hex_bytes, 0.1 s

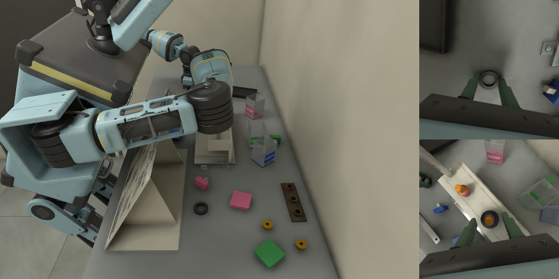R 27 548 928, 17 94 30, 87 0 -50, 56. L -85 676 1220, 0 100 0, -26 0 -97, 43. Base. Camera 690, 0 60 80, 100 0 0

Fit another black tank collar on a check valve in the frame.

8008008008008008007ED800800800800800800B2E800800800
